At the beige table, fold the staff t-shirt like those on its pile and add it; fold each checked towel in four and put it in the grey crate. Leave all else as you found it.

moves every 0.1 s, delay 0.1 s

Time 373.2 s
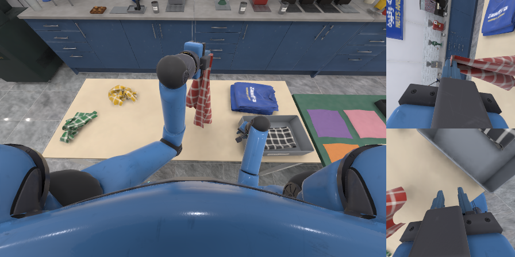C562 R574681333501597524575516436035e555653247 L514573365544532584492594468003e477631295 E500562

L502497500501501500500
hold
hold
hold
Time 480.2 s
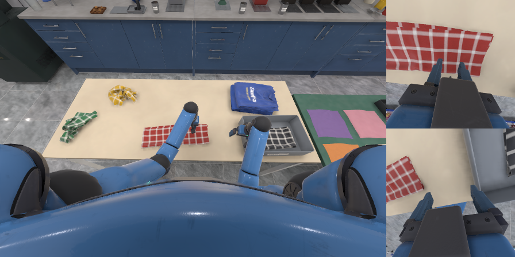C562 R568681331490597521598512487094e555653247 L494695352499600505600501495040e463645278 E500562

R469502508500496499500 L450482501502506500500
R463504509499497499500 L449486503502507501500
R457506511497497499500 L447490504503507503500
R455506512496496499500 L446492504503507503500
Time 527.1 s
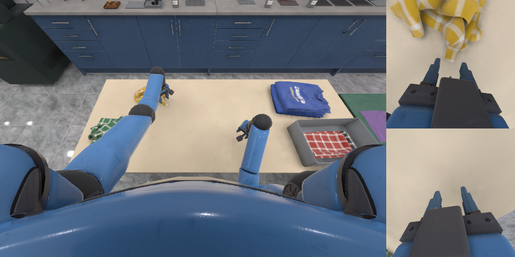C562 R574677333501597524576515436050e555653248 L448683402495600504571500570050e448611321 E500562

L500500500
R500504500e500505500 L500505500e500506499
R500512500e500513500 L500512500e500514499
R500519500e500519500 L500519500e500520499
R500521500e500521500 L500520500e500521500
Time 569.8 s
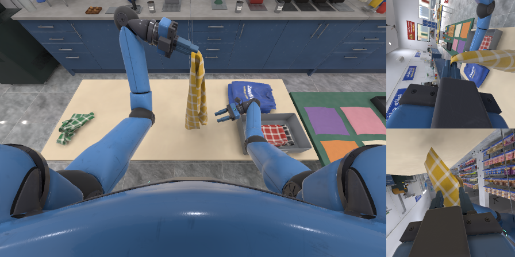C562 R536673358407530479523500403040e570635297 L504569360594531484469595500003e448613319 E500562

hold
hold
hold
hold
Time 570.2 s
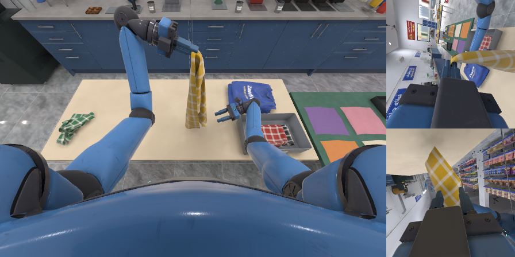C562 R536673358407530479523500403040e570635297 L504569360594531484469595500003e448613319 E500562

hold
hold
hold
hold
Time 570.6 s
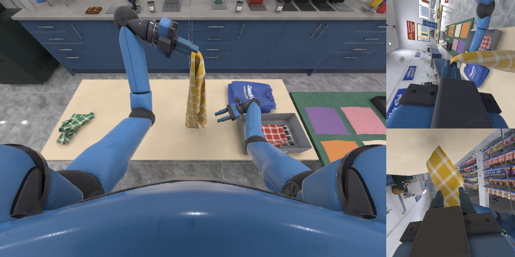C562 R536673358407530479523500403040e570635297 L504569360594531484469595500003e448613319 E500562

hold
hold
hold
hold
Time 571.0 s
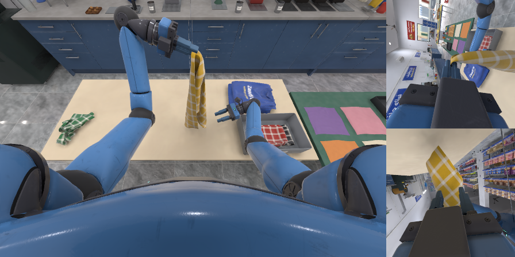C562 R536673358407530479523500403040e570635297 L504569360594531484469595500003e448613319 E500562

hold
hold
hold
hold
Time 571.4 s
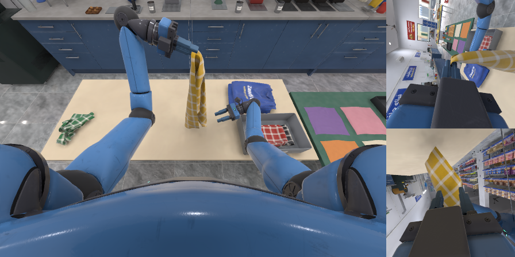C562 R536673358407530479523500403040e570635297 L504569360594531484469595500003e448613319 E500562

hold
hold
hold
hold
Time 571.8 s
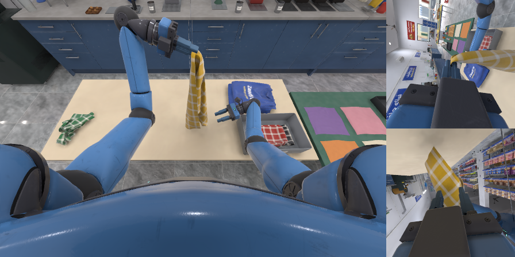C562 R536673358407530479523500403040e570635297 L504569360594531484469595500003e448613319 E500562

hold
hold
hold
hold
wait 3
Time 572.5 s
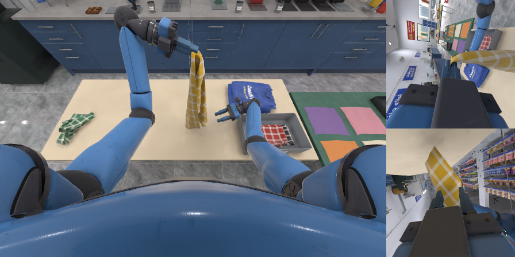C562 R536673358407530479523500403040e570635297 L504569360594531484469595500003e448613319 E500562

hold
hold
hold
hold
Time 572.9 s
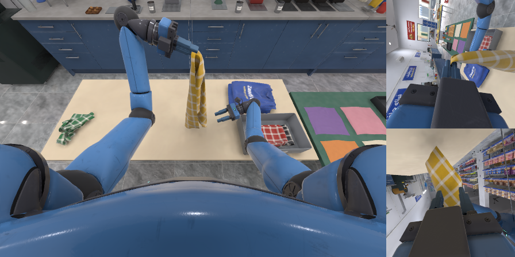C562 R536673358407530479523500403040e570635297 L504569360594531484469595500003e448613319 E500562

hold
hold
hold
hold
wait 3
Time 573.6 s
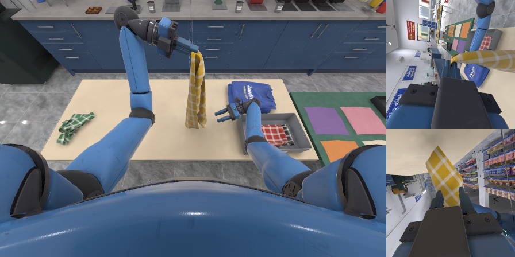C562 R536673358407530479523500403040e570635297 L504569360594531484469595500003e448613319 E500562

hold
hold
hold
hold
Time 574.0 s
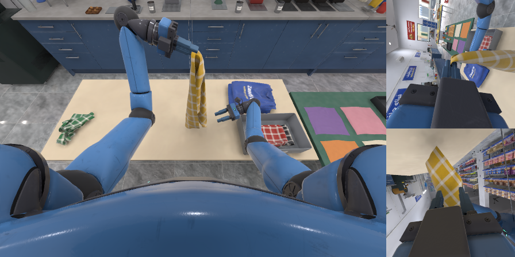C562 R536673358407530479523500403040e570635297 L504569360594531484469595500003e448613319 E500562

hold
hold
hold
hold
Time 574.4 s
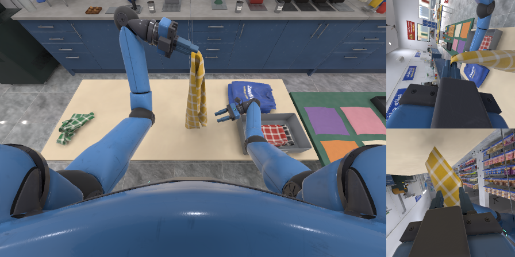C562 R536673358407530479523500403040e570635297 L504569360594531484469595500003e448613319 E500562

hold
R497500495500503500490
R494500489500506501500
R490501482500510501500
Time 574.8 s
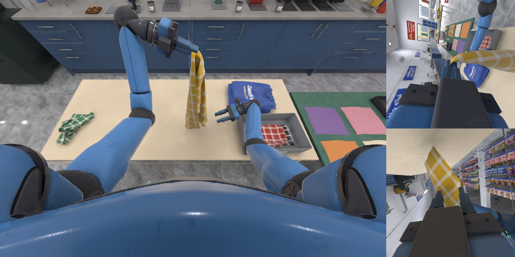C563 R535673357406530481520500402040e569636294 L504569360594531484469595500003e448613319 E500562

R487501477500514501500
R486501474500515501500
R487500476500515501500
R490500481500512501500
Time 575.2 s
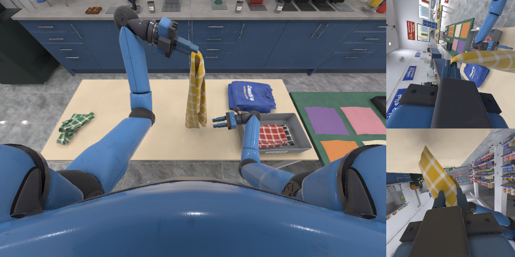C562 R530674347404529501499500400030e563648274 L504569360594531484469595500003e448613319 E500562

R493500487500508501500
R496500494500504501500
hold
hold
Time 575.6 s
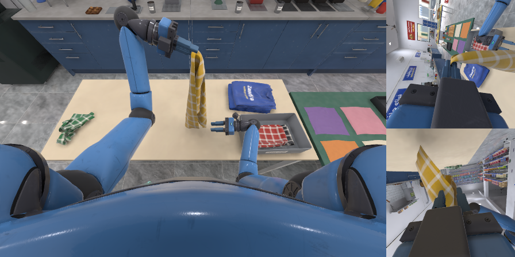C562 R527674342405528511489500401030e559651260 L504569360594531484469595500003e448613319 E500562

hold
hold
hold
R500500499
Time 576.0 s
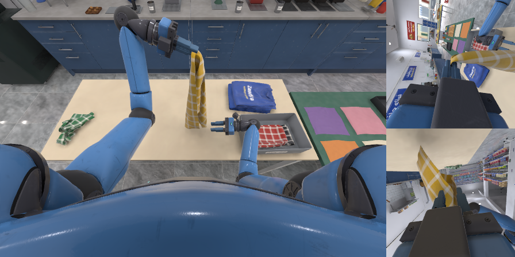C562 R527674342405528511489500401030e559651260 L504569360594531484469595500003e448613319 E500562

R501500499
R501500499
hold
hold
hold
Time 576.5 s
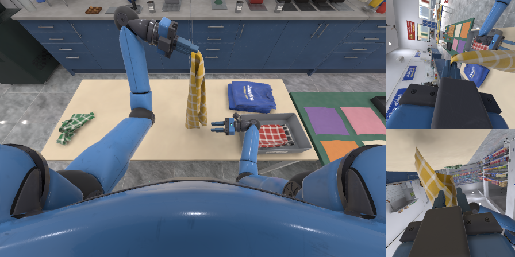C562 R528674342405528511489500401030e559651260 L504569360594531484469595500003e448613319 E500562

hold
hold
hold
hold
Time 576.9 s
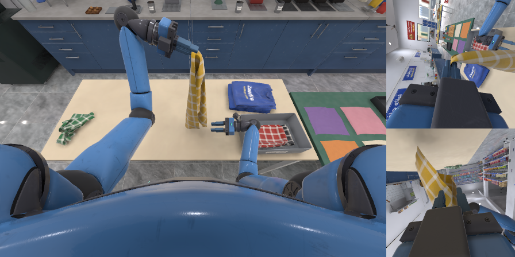C562 R528674342405528511489500401030e559651260 L504569360594531484469595500003e448613319 E500562

hold
hold
hold
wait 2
R498500497502503501496
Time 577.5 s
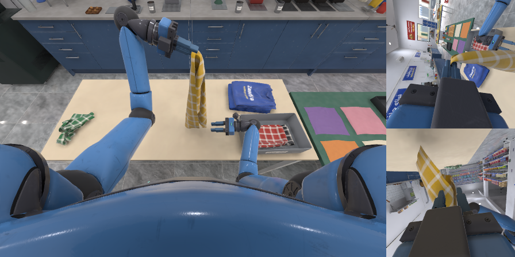C562 R528674342405528511489500401030e559651260 L504569360594531484469595500003e448613319 E500562

R496501494505506501500
R494502491507509502500
R493501489509511502500
R491501489510512502500
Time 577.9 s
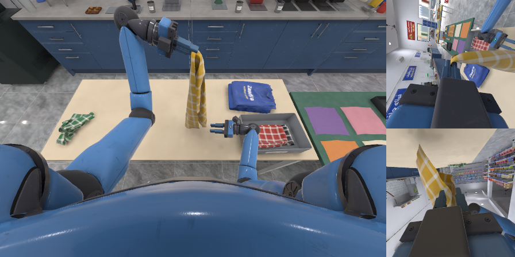C563 R526674340405525520480506402026e557652252 L504569360594531484469595500003e448613319 E500562

R489502491510512503500
R482505499509512502500
R477506507508511501500
R479505508507509500500
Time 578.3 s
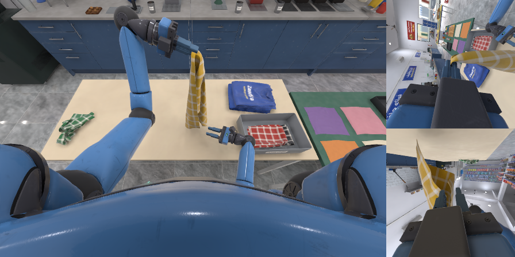C562 R520676337410518541463520409026e552653237 L504569360594531484469595500003e448613319 E500562

R485504505505506500500
R492502502503503500500
hold
hold
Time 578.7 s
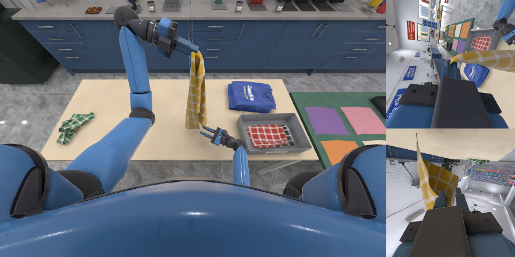C562 R513678339415514550454527415026e553652232 L504569360594531484469595500003e448613319 E500562

hold
hold
R500500501
hold
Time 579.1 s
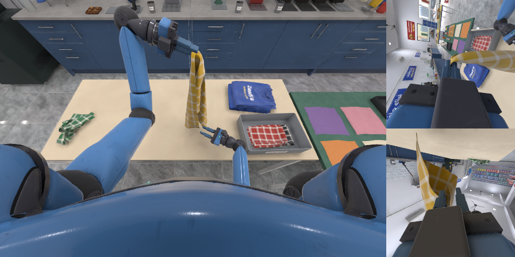C562 R513677340415514551454527415026e553652232 L504569360594531484469595500003e448613319 E500562

hold
R500499500
hold
hold
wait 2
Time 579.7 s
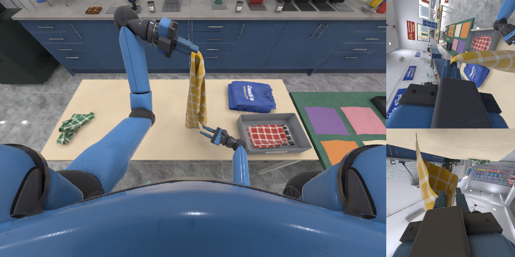C562 R513677340415514551454527415026e553652233 L504569360594531484469595500003e448613319 E500562

hold
hold
hold
R498500500
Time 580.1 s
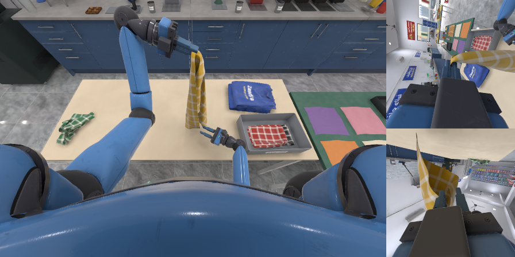C562 R513677340415514551454527415026e553652233 L504569360594531484469595500003e448613319 E500562

R491499503
R484498506
R481498508
R482498508
